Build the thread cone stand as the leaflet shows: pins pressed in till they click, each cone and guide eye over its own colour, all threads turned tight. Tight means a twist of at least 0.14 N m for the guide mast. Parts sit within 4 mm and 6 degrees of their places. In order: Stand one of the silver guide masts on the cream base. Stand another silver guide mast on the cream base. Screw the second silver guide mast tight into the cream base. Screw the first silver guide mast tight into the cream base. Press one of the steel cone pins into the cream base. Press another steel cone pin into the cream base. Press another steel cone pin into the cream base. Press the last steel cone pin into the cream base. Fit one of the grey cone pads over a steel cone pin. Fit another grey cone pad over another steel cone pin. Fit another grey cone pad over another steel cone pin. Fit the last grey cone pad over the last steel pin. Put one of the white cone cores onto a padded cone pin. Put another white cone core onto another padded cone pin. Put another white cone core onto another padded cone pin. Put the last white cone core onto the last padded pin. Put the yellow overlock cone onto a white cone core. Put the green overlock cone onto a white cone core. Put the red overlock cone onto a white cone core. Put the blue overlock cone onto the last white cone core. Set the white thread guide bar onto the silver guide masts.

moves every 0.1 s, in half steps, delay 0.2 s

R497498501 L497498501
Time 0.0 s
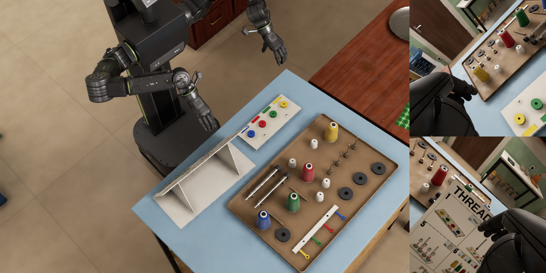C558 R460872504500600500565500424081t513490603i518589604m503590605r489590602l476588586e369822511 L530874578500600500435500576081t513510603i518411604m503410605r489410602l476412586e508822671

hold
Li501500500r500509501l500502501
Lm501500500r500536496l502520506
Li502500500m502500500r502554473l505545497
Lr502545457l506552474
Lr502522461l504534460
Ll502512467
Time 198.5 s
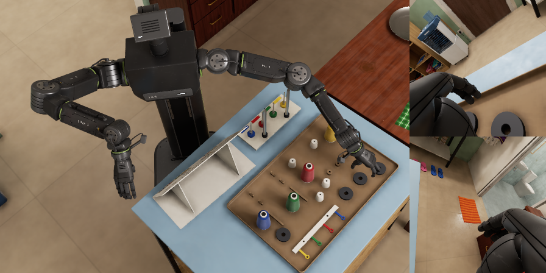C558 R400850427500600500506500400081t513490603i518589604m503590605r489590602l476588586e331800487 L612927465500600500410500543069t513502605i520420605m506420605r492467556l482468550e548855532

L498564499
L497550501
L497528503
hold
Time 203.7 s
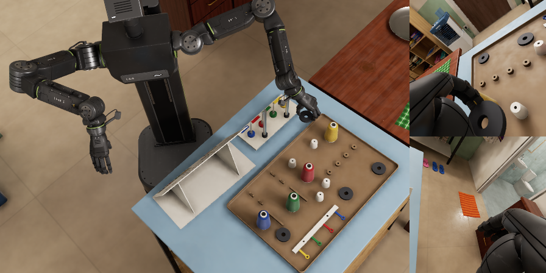C558 R374850455500600500508500400081t513490603i518589604m503590605r489590602l476588586e305800513 L558902523500600500409500541047t512493604i520433605m506433605r491465548l482465543e519822597

hold
hold
hold
hold
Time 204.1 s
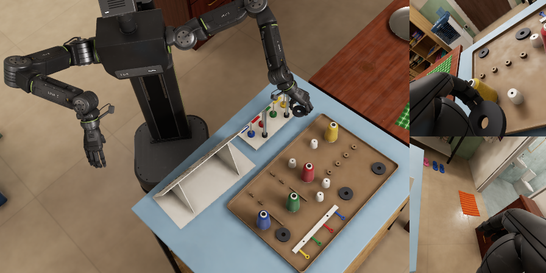C558 R371850457500600500508500400081t513490603i518589604m503590605r489590602l476588586e302800516 L555902526500600500409500541047t512493604i520433605m506433605r491465548l482465543e516822600

hold
hold
hold
hold
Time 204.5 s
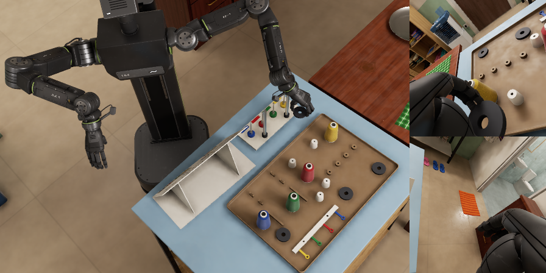C558 R371850458500600500508500400081t513490603i518589604m503590605r489590602l476588586e302800516 L555902526500600500409500541047t512493604i520433605m506433605r491465548l482465543e516822600

L502474505
L506448513500498500500
L522424534500496500500
L533418555500494500500
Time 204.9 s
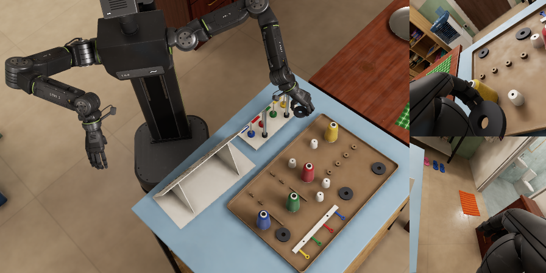C558 R372850457500600500508500400081t513490603i518589604m503590605r489590602l476588586e302800516 L556899527500600500409500541047t512493604i520433605m506433605r491465548l482465543e515820602

R497498503 L526422580500492500500
L503432597500490500500
L467444601500490500500
L440458600500490500500
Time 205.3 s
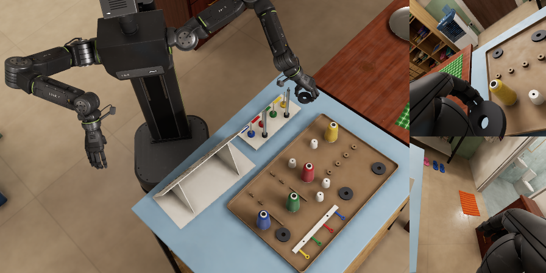C558 R372850457500600500508500400081t513490603i518589604m503590605r489590602l476588586e302800516 L560886538500600500407500537047t512493604i520433605m506433605r491465548l482465543e509812610

L423486595500490500500
L420518586502490501500e444488567
L433560567502492501500e472516547
L451592548501492503500
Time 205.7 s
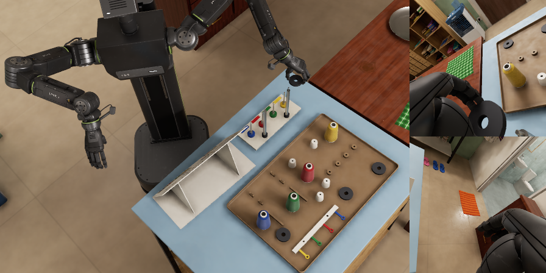C558 R371850457500600500508500400081t513490603i518589604m503590605r489590602l476588586e302800516 L549882555501600500405501531047t512493604i520433605m506433605r491465548l482465543e497805623

L470610530501492503500
L484610515
L491592507500496500500
L495568502
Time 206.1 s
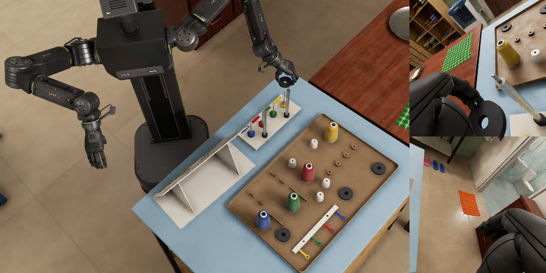C558 R372850457500600500508500400081t513490603i518589604m503590605r489590602l476588586e302800516 L543900561500600500404500527047t512493604i520433605m506433605r491465548l482465543e499813626

L495538502
hold
hold
hold
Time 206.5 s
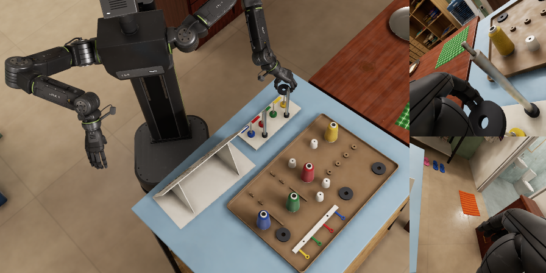C558 R372850457500600500508500400081t513490603i518589604m503590605r489590602l476588586e302800516 L542909561500600500403500526047t512493604i520433605m506433605r491465548l482465543e503819625

hold
L503500503
L508502507
L506506507
L502512505
L499536502
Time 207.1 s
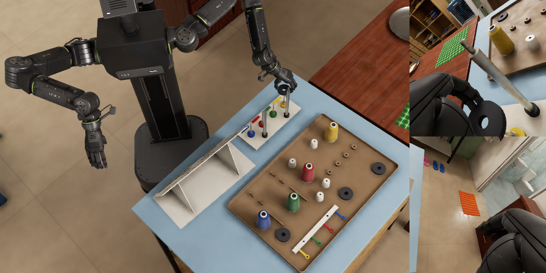C558 R371850457500600500508500400081t513490603i518589604m503590605r489590602l476588586e302800516 L543909562500600500403500526047t512493604i520433605m506433605r491465548l482465543e503819625

L499562502
L497586501
L497592501
L497580501
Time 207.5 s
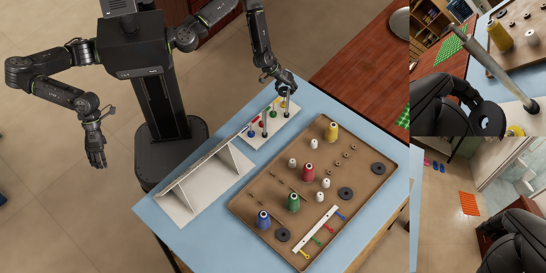C558 R371850457500600500508500400081t513490603i518589604m503590605r489590602l476588586e302800516 L544917562500600500403500526047t512493604i520433605m506433605r491465548l482465543e506825623

L497560503
L497544503
L497534503
L497520501
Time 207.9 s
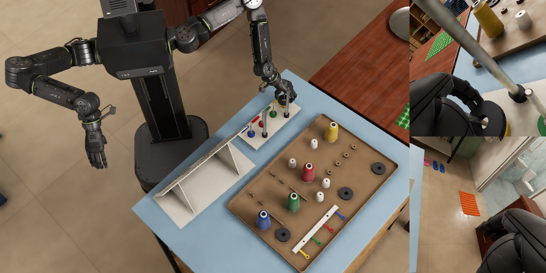C558 R372850457500600500508500400081t513490603i518589604m503590605r489590602l476588586e302800516 L544931562500600500403500526047t512493604i520433605m506433605r491465548l482465543e510832618

hold
hold
hold
L497500501t501491500i500505500m500506499r500499499
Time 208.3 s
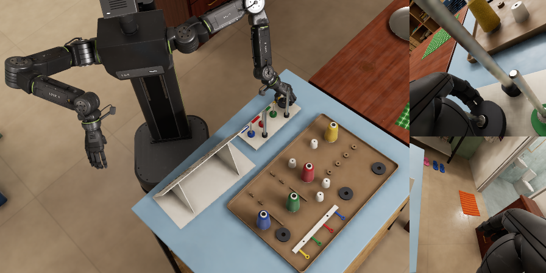C558 R372850457500600500508500400081t513490603i518589604m503590605r489590602l476588586e302800516 L543934562500600500403500526047t512493604i520433605m506433605r491465548l482465543e511834617

Lt500497500i500502500m500502500
Lt500501500i500499500m500499500r500501500
Lt500501500i500499500m500499500r500501500
Lt500502500i500498500m500498500
L499498502t500502500i500498500m500498500
Lt500505500i500493500m500493500r500500501l500500501
Lt501508500i500489500m500489500r500501503l501502502
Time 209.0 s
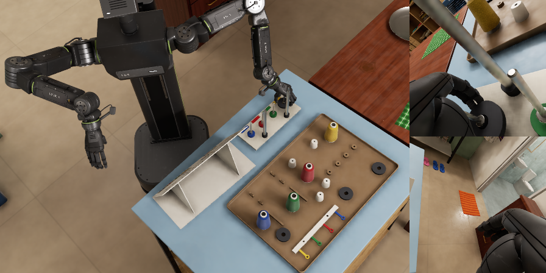C558 R371850457500600500508500400081t513490603i518589604m503590605r489590602l476588586e302800516 L543934562500600500403500526052t512495604i520431606m506431605r491465547l482465543e511834617

Lt501505500m500491500l500502504
Lr500501505l500501503
Lr500500504l500500502
Ll500500501
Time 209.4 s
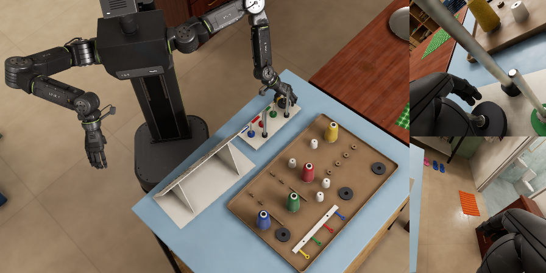C558 R371850457500600500508500400081t513490603i518589604m503590605r489590602l476588586e302800516 L544934562500600500403500526069t513502604i520421606m506421606r492466550l482467546e511834617

L497494501r500500503l500500501
L497472501r500500502l500500501
L497446501l501500501
L497414501l501500501
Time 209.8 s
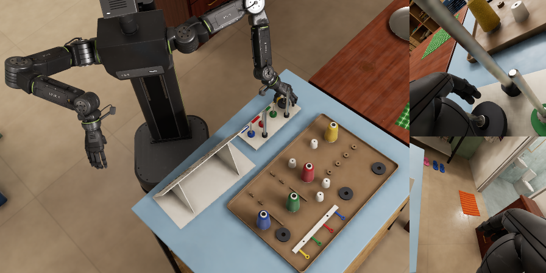C558 R372850457500600500508500400081t513490603i518589604m503590605r489590602l476588586e302800516 L544934562500600500403500526069t513501604i520420606m506420606r492466554l482467547e511833617

L500392500l500500501e465440536
L508380496l500500502e463434531
L521380490e470436519
L548400475
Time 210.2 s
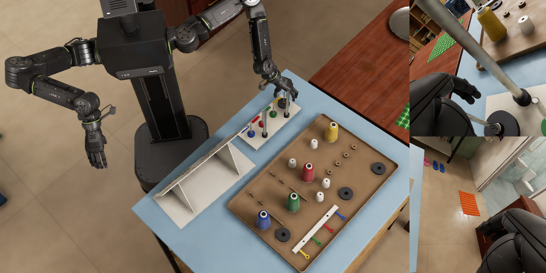C558 R371850457500600500508500400081t513490603i518589604m503590605r489590602l476588586e302800516 L544919562500600500403500526069t513501604i520420606m506420606r492466555l482467549e505823623

L577424458
L595444445
L595452437
L576446432
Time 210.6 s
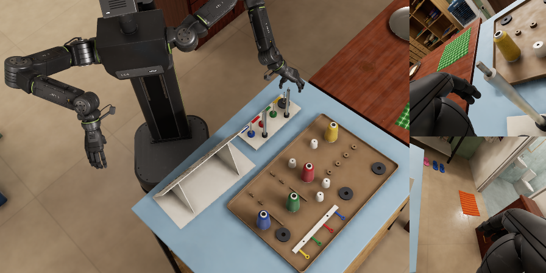C558 R371850457500600500508500400081t513490603i518589604m503590605r489590602l476588586e302799516 L553903557500600501403500526069t513501604i520420606m506420606r492466555l482467550e506816619

L549438431
L517440442
L496452458
L489470477
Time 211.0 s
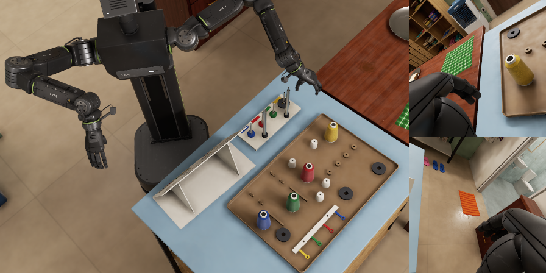C558 R372850457500600500508500400081t513490603i518589604m503590605r489590602l476588586e302799516 L566894545500600501403500526069t513501604i520420606m506420606r492466555l482467550e511817611

hold
hold
hold
B500501500
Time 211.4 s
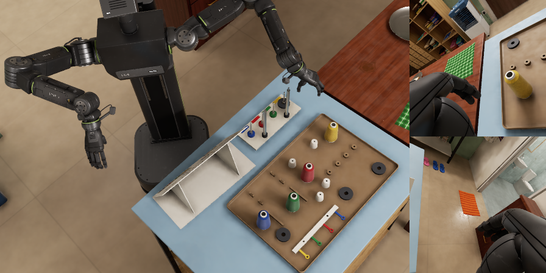C558 R371850457500600500508500400081t513490603i518589604m503590605r489590602l476588586e302799516 L565889541500600500403500526069t513501604i520420606m506420606r492466555l482467550e511817611

B504507500
B510518501
B517530501
B523541502
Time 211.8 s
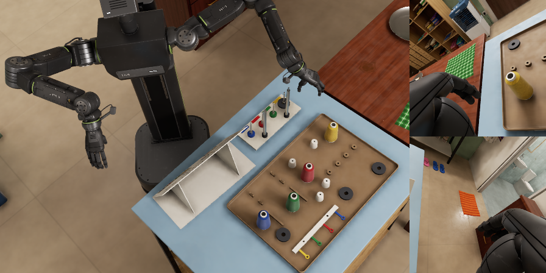C558 R374849456500600500509500400081t513490603i518589604m503590605r489590602l476588586e306799514 L567888540501600500403501526069t513501604i520420606m506420606r492466555l482467550e515817609

B527548502
B529552502
B528551502
B526547502
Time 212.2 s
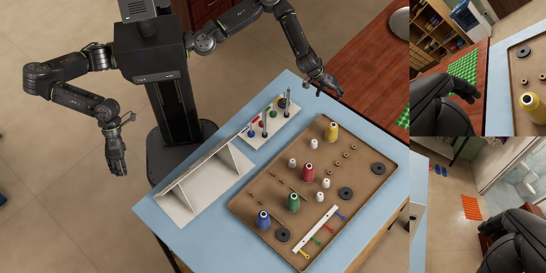C558 R393850447500600500509500400081t513490603i518589604m503590605r489590602l476588586e320799507 L586889532500600500403500525069t513501604i520420606m506420606r492466555l482467550e529817603

B522539502
B516529502
B509517501
hold
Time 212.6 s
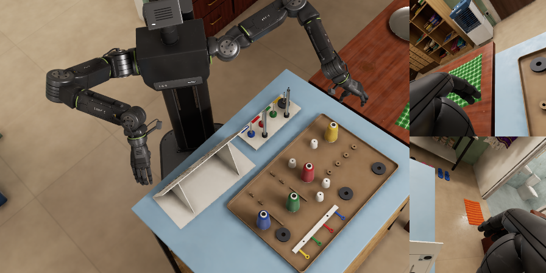C558 R416850438499600500510500400081t513490603i518589604m503590605r489590602l476588586e344799496 L608890524500600501403500525069t513501604i520420606m506420606r492466555l482467550e552817594

hold
hold
hold
hold
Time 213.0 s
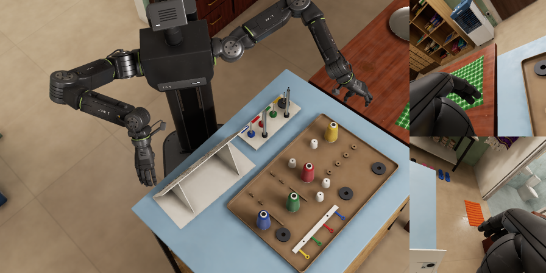C558 R416849438500600500510500400081t513490603i518589604m503590605r489590602l476588586e346799496 L608888524501600500403501525069t513501604i520420606m506420606r492466555l482467550e554817593

hold
hold
hold
L493494485500502500500
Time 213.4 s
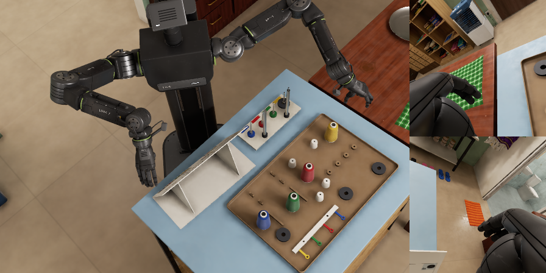C558 R417850437500600500510500400081t513490603i518589604m503590605r489590602l476588586e346799495 L609889523500600500403500525069t513501604i520420606m506420606r492466555l482467550e554817593

L490496464500506500500
L486514433500512500500
L481534412500516500500
L478548398500520500500
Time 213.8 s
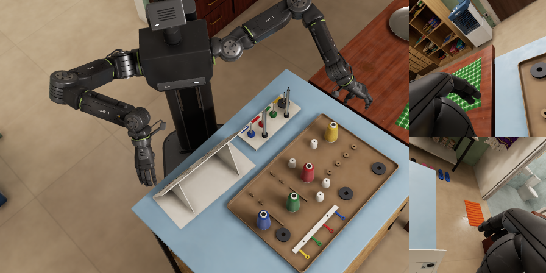C558 R417850438500600500510500400081t513490603i518589604m503590605r489590602l476588586e346799496 L608889518500600501404500528069t513501604i520420606m506420606r492466555l482467550e556819590

L475552393498522499500
L475554393498524499500
L474554390498526499500
L474554390498528499500
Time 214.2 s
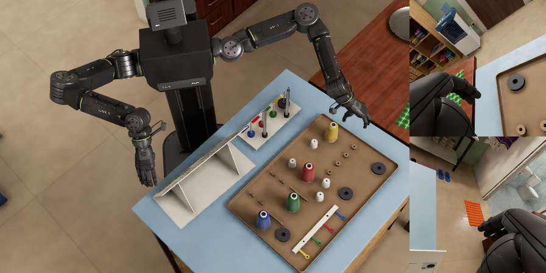C558 R417850438500600500510500400081t513490603i518589604m503590605r489590602l476588586e346799496 L604898500500600501408499540069t513501604i520420606m506420606r492466555l482467550e562828577

L474554390498528499500
L476554391499526497500
L476554391499526497500
L476554391498526499500
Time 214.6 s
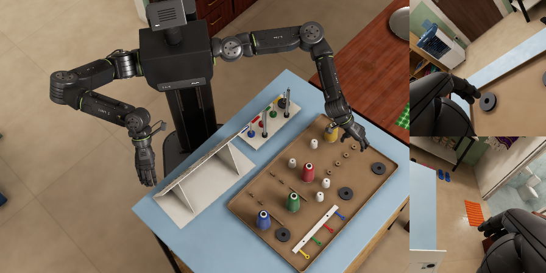C558 R417850438500600500510500400081t513490603i518589604m503590605r489590602l476588586e346799496 L601908480500600501416499554069t513501604i520420606m506420606r492466555l482467550e565839563

L475554393498524499500
L476550397496522499500
L477546404497518497500
L482538421499514497500
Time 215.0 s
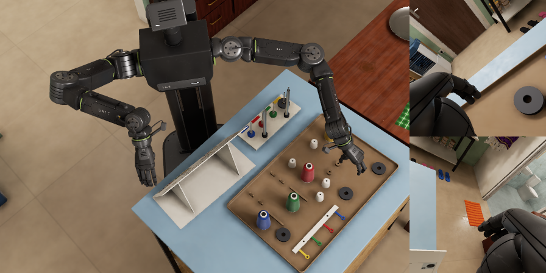C558 R417850438500600500510500400081t513490603i518589604m503590605r489590602l476588586e346799496 L597918461499600501425499566069t513501604i520420606m506420606r492466555l482467550e562852547

L486528439499510497500e473528435
L492514465
hold
hold
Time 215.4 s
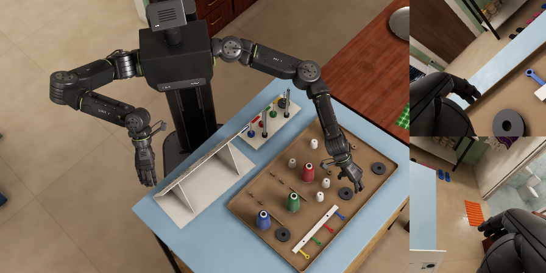C558 R417850437500600500510500400081t513490603i518589604m503590605r489590602l476588586e346799496 L594924449500600501429499571069t513501604i520420606m506420606r492466555l482467550e558857536

hold
hold
L499518502
L499538502
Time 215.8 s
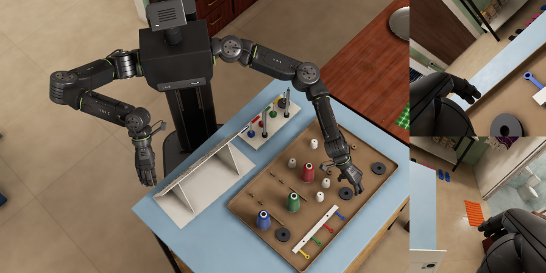C558 R417850438500600500510500400081t513490603i518589604m503590605r489590602l476588586e346799496 L594924449500600500430500571069t513501604i520420606m506420606r492466555l482467550e558858535

L501560504
L501568504
L499562504
L497550501
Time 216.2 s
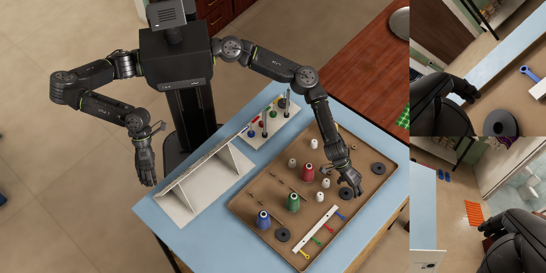C558 R417850438500600500510500400081t513490603i518589604m503590605r489590602l476588586e346799496 L595933449500600500430500571069t513501604i520420606m506420606r492466555l482467550e555862533

L497528501
hold
hold
hold
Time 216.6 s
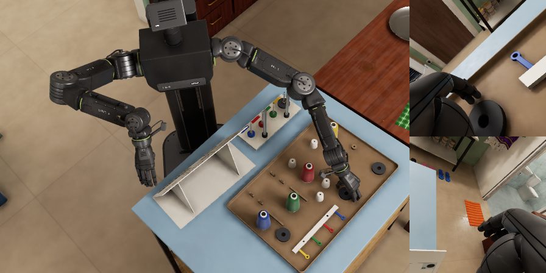C558 R417850438500600500510500400081t513490603i518589604m503590605r489590602l476588586e346799496 L595940449500600500430500571069t513501604i520420606m506420605r492466555l482467550e553865530

Lm499500500
Lt500497500i500501500m499503500
Lt500495500i500503500m500505500
Lt500495500i500504500m500505500
Lt500495500m500505500
Lt500495500i500503500m500505500
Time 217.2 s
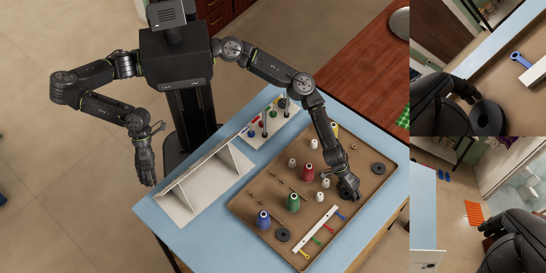C558 R417850438500600500510500400081t513490603i518589604m503590605r489590602l476588586e346799496 L595940449501600500430500571064t513498604i520422606m505421605r492466555l482467550e553865530

Lt500495500i500503500m500505500
Lt500495500i500504500m500505500
Lt500495500m500505500
Lt500496500i500504500m500505500
Lt500501500i500504500m500505500
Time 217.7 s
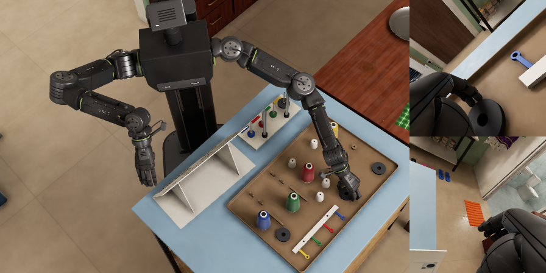C558 R417850438500600500510500400081t513490603i518589604m503590605r489590602l476588586e346799496 L595940449501600500430500571053t513492604i520427606m506426605r492466555l482467550e553865530

Li500504500m499500500
Lt500498500i500499500m500501500
Lt500491500i500500499m500502500r500500499l500500499
Lt500486499i500502500m500505500r500500497l501500498
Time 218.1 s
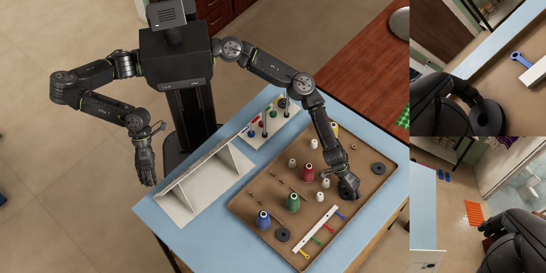C558 R417850438500600500510500400081t513490603i518589604m503590605r489590602l476588586e346799496 L595940449500600500430500571051t513492604i520430606m505427605r492466555l482467550e553865530

L499496504i500505500m500506500
L497478501t500488498i499507500m500508499l501500498
L499456502r500500498l501500498
L497424501t501489499r500500498
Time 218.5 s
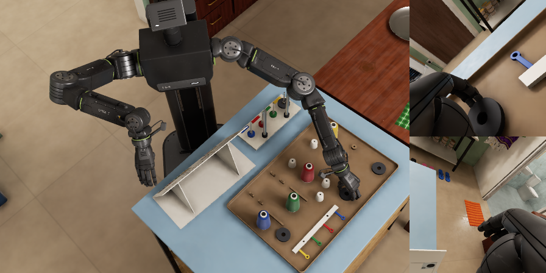C558 R417850438500600500510500400081t513490603i518589604m503590605r489590602l476588586e346799496 L595939449500600500430500571048t513489605i520429606m505427606r492466553l483467548e553865531

L499404504t501488499r500500498l500500498
L497398503
L497404503r500500498l500500498
L497422501
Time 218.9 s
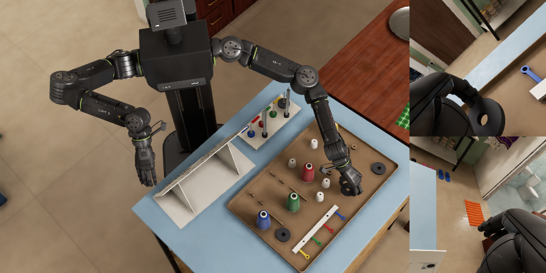C558 R417850438500600500510500400081t513490603i518589604m503590605r489590602l476588586e346799496 L595925449501600500429501571048t513489605i520430605m505428605r492467551l482467546e558858535

L497440501
L497464501r500499498l500499499
L497482501
hold
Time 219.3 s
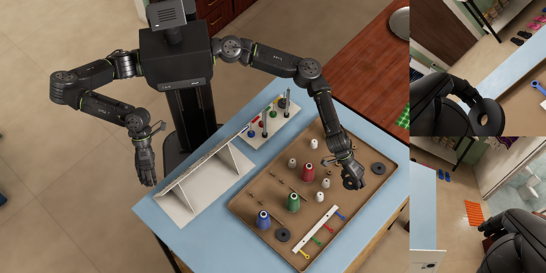C558 R417850438500600500510500400081t513490603i518589604m503590605r489590602l476588586e346799496 L595914449501600500430500571048t513489605i520430605m505428605r492467549l482467544e559854538

hold
hold
B497499500
B487495500
B473491499
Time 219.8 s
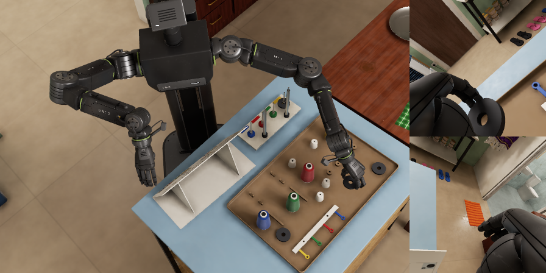C558 R417850438500600500510500400081t513490603i518589604m503590605r489590602l476588586e346799496 L595914449500600500430500571048t513489605i520430605m505428605r492466548l482466544e559854538

B461486499
B451483499
B445481499
B444481498
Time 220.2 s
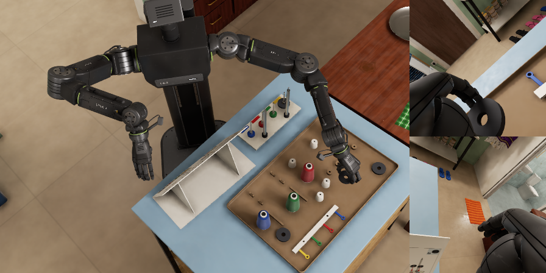C558 R411850450500600500509500400081t513490603i518589604m503590605r489590602l476588586e338799512 L589914461500600500430500571048t513489605i520430605m505428605r492466548l482466544e553854554

R501502496 B447481498
B454484499
B464487499
B476492499
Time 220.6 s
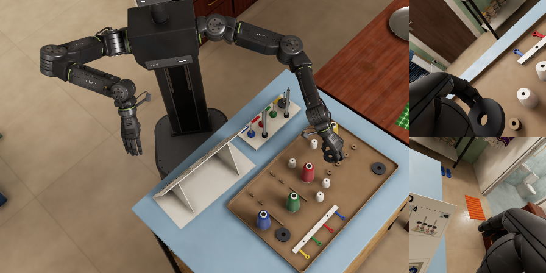C558 R400849473500600500509500400081t513490603i518589604m503590605r489590602l476588586e329799533 L578913483500600500430500572048t513489605i520430605m505428605r492466548l482466544e542854574

L501502498 B489496500
hold
hold
hold
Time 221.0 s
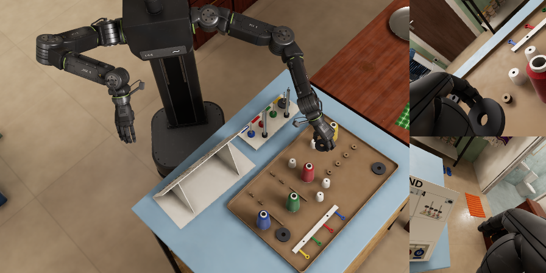C558 R395849482500600500509500400081t513490603i518589604m503590605r489590602l476588586e326799540 L574913492501600500430501572048t513489605i520430605m505428605r492466548l482466544e539854580

hold
hold
hold
hold
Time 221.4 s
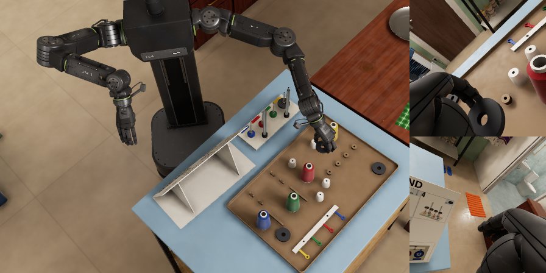C558 R396850481500600500509500400081t513490603i518589604m503590605r489590602l476588586e326799540 L574914491500600500430500572048t513489605i520430605m505428605r492466548l482466544e540854580

hold
L497472503500502500500
L493442508500506500500
L485410518500512500500
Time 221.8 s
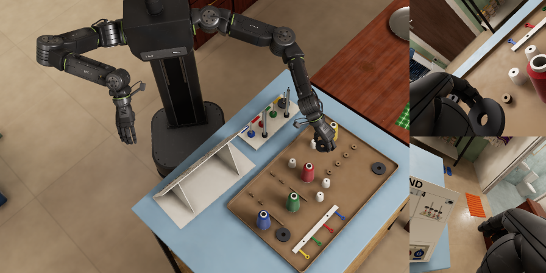C558 R396850481500600500509500400081t513490603i518589604m503590605r489590602l476588586e326799540 L574914491500600500430500572048t513489605i520430605m505428605r492466548l482466544e540854580

L477394528500516500500
L463392544500520500500
L451398559500522500500r500499499l500499499
L437414575500524500500
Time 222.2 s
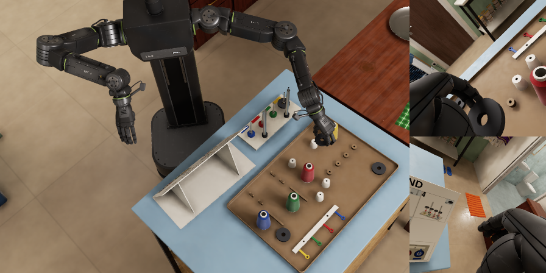C558 R396850481500600500509500400081t513490603i518589604m503590605r489590602l476588586e326799540 L572899494501600500435501576048t513489605i520430605m505428605r492466548l482466544e543847588

L429430585502524501500
R497498503 L421444593501526503500
L418452596501526503500
L418456598501528503500
